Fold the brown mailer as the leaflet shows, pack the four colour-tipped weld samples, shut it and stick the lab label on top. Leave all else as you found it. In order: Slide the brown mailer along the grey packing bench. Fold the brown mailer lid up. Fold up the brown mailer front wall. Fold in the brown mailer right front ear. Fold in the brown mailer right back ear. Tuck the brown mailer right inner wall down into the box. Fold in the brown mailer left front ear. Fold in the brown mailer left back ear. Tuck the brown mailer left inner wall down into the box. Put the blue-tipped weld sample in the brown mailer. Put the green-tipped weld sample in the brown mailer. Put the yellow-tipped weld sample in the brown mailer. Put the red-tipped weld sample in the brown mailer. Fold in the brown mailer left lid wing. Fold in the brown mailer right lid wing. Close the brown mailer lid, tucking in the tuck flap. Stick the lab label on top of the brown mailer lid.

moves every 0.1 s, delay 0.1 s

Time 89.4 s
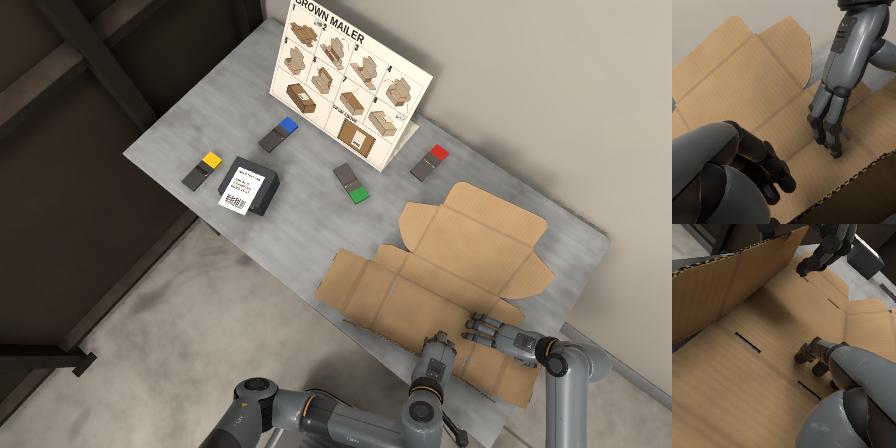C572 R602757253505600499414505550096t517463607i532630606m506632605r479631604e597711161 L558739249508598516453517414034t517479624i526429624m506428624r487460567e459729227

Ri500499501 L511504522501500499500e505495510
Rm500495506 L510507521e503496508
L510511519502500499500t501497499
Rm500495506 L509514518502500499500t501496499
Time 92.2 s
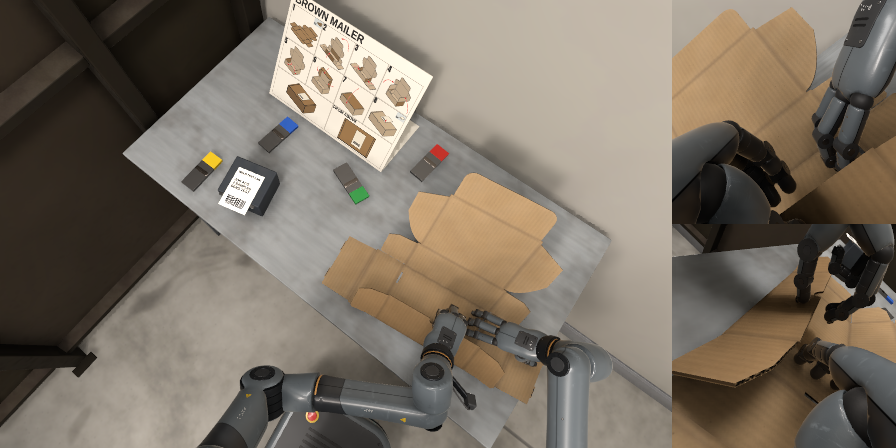C572 R602756254504600500415503552096t517463607i532630607m506630608r479631604e597711161 L565743262509598516449518416022t518469623i526430624m506431624r487460567e461727232

Rm500499501 L480501493496500502500t499503500i500504500m500505500
L481504493496500503500i500504500m500505500
Rm500500502 L483505494496500503500i500504500m500505500
L486505494496500502500i500504500m500505500
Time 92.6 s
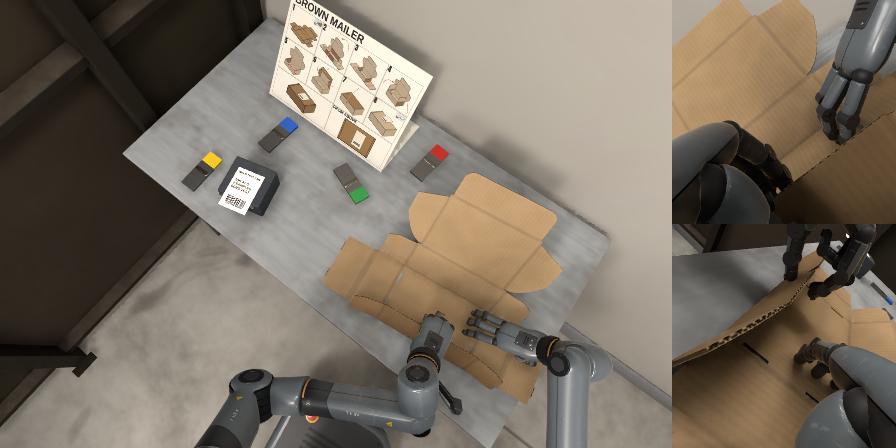C572 R602757254503600500415503552096t517463607i532630607m506630607r479631604e597711161 L557744258506599510449512415019t517472624i525435624m506438624r487460567e456729229

R499505500m500501502 L491503496497500501500i500504500m500505500
R499503500 L496502497i500504500m500505500
R499500500 L499502498i500504500m500505500
R499498500 L499502498i500505500m500505500
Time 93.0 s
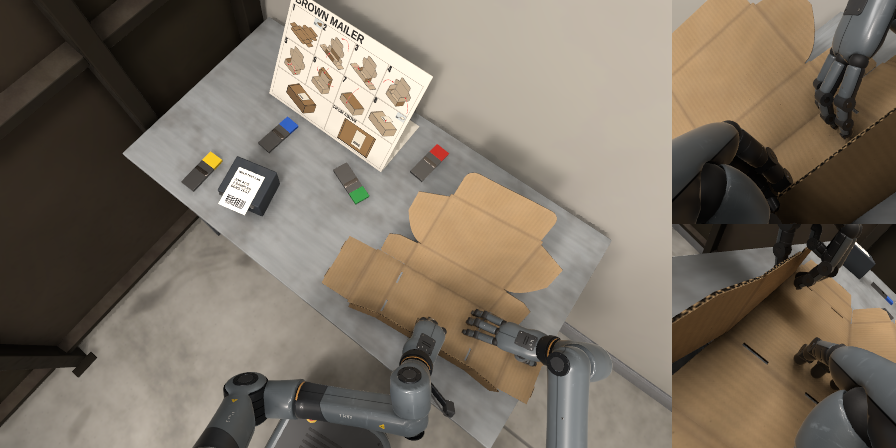C572 R602756254504600500415503552096t517463607i532630607m506631608r479631604e597711161 L554744257505600508449509415014t517472624i525440625m506444625r487460567e454729228

R502496497497500497500 L499501498i500505500m500505500
R505495494496500497500 L499501498i500505500
R507497487497499498500m500500499 L497501495i500505500e497499501
R509499479 L495501490t500495499i500502499m500502499
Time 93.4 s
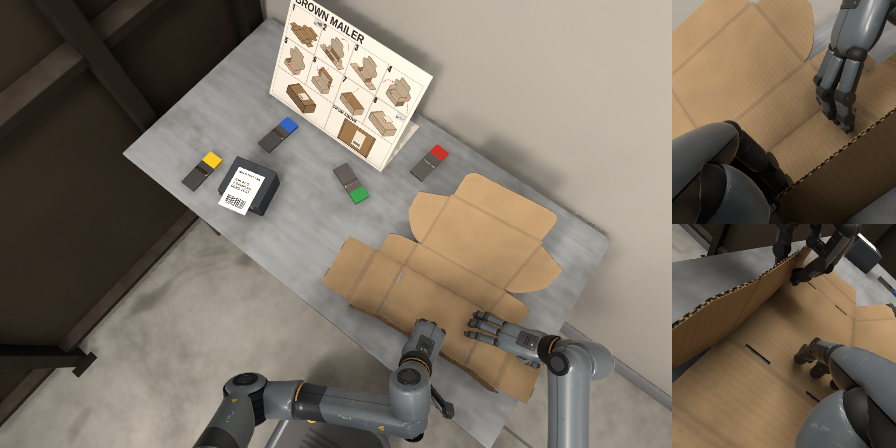C572 R604755251507600495415508552096t517463607i532630607m506631609r479631604e598710160 L553744256505600508449509415008t517472624i524446625m506449625r487460566e453729228

R515500466500499500500 L492501485t501483495i499507497m500507496r500500498
R519500457 L489501481t503470489i499512494m500514492r500500497
R518500460 L488500480t505464482i499516491m500518488
R516499468 L488500480t505467483m500519488r500500497
